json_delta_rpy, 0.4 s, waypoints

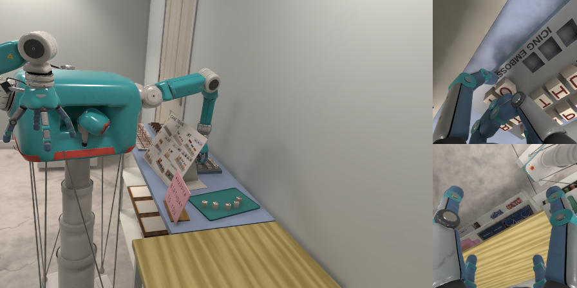R 441 -198 442, 0 0 -100, 0 100 0, 126, tips 0 -73 123, 72 0 123, 0 72 123, -72 0 123. L -62 656 32, 0 -2 -100, -98 21 0, 0, tips 0 -24 79, 22 0 122, 0 5 96, -18 0 122. Base. Camera 1288 -327 759, -73 59 -34, 58 80 15

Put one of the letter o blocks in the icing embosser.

{"right": {"position": {"x": 0.4, "y": 0.6, "z": -0.1}, "rotation": {"roll": 0.0, "pitch": 0.1, "yaw": 0.0}}, "left": {"position": {"x": 0.8, "y": 1.5, "z": -0.5}, "thumb": {"thumb_x": 0.0, "thumb_y": 0.5, "thumb_z": 4.8}, "index": {"index_x": -1.7, "index_y": 0.0, "index_z": 1.1}, "middle": {"middle_x": 0.0, "middle_y": 6.7, "middle_z": -11.0}, "ring": {"ring_x": -3.9, "ring_y": 0.0, "ring_z": 2.4}}}
